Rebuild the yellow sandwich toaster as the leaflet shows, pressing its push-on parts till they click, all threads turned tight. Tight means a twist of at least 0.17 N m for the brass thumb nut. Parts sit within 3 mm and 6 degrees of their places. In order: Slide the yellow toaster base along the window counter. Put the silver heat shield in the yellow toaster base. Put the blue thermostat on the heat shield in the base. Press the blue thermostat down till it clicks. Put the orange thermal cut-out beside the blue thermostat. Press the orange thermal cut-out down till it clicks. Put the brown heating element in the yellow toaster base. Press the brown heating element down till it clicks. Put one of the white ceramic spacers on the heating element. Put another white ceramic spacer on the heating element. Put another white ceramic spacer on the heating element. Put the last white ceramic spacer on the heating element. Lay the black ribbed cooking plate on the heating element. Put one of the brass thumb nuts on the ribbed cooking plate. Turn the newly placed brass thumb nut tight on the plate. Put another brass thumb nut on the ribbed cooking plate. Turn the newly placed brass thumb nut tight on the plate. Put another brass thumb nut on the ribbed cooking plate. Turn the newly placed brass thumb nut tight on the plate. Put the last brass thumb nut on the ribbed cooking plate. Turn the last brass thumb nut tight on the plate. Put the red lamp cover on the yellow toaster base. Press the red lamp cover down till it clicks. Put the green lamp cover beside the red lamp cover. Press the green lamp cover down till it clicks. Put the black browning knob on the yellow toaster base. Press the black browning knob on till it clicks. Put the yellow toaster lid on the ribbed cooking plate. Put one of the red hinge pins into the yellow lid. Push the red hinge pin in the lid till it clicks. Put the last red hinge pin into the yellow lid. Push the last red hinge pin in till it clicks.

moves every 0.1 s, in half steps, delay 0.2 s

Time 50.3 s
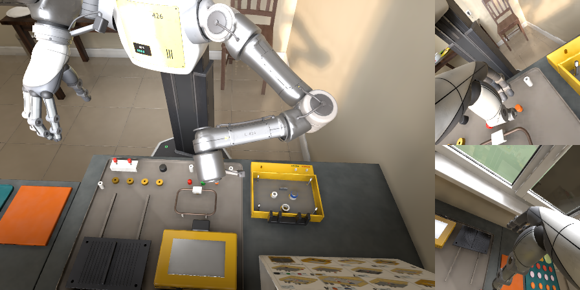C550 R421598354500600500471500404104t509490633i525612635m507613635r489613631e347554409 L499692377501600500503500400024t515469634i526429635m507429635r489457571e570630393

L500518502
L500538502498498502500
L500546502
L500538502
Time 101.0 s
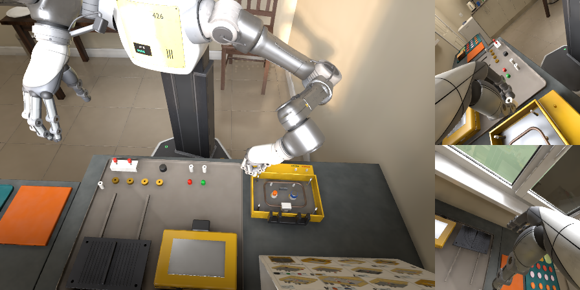C550 R421598354500600500471500404104t509490633i525612635m507613635r489613631e347554409 L536679369499600500599501486007t517460634i526436636m506439635r489453560e590638442

L581498435t500489497
L586498440t500489497
L593498449t500489497
L597500462t500488497m500503499
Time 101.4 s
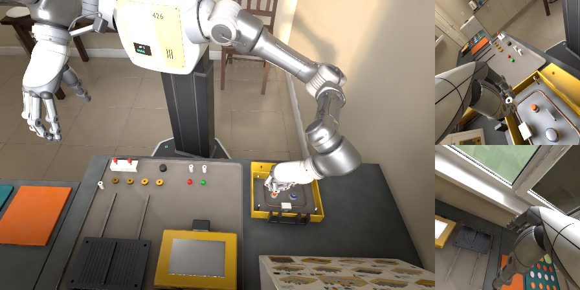C550 R421599354500600500471500404104t509490633i525612635m507613635r489613631e346554409 L554679354499600500599501486006t517460634i526437635m507439635r489453560e590634432

L601504477t500488497
L597510490t500489496
L571524499t500489496
L540536502t500489496
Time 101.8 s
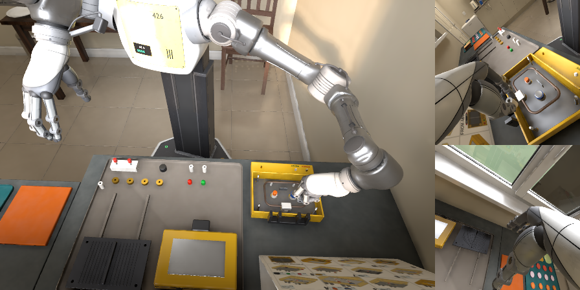C550 R421599354500600500471500404104t509490633i525612635m507613635r489613631e346554409 L572679348498600500599502486006t517460635i526437635m507438635r489453560e590631427

L516528502t500489496
Lt500489496
Lt500489496
Lt500489496
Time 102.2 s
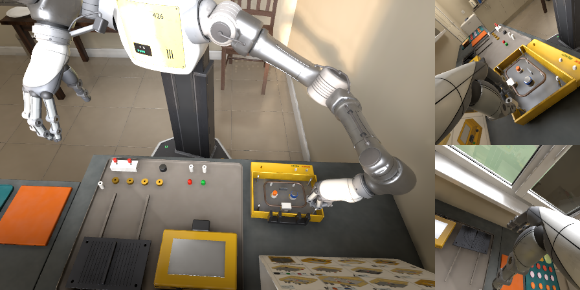C550 R421599354500600500471500404104t509490633i525612635m507613635r489613631e346554409 L580685347499600500599501486006t517460634i526437635m507438635r489453560e588631424

L499498504t500489497
L502500502t500489497
L502502502t500489497
L500504502t500489496
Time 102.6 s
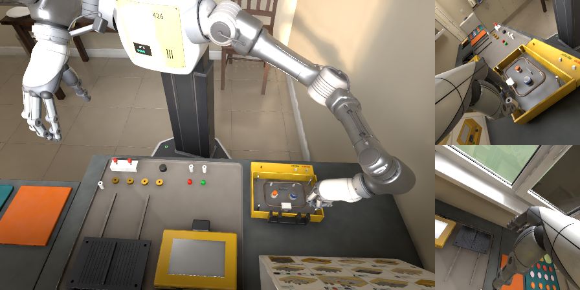C550 R421598354500600500471500404104t509490633i525612635m507613635r489613631e346554409 L581685347500600500599500486006t517460634i526437635m507438635r489453560e589631425

Lt500489496
L497502504t500489496
L497504504t500489496
L499504504t500489497
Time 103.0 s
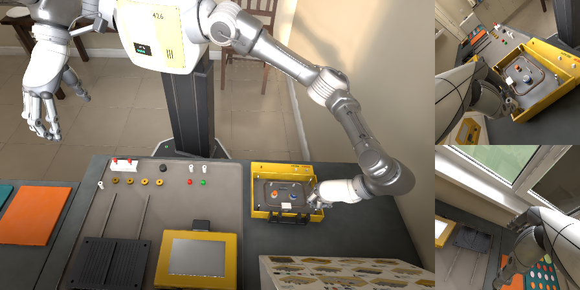C550 R421599354500600500471500404104t509490633i525612635m507613635r489613631e346554409 L581686347500600500599500486006t517460634i526437635m507438635r489453560e588632424

L500504502t500489497
Lt500489497
Lt500489496
Lt500489496
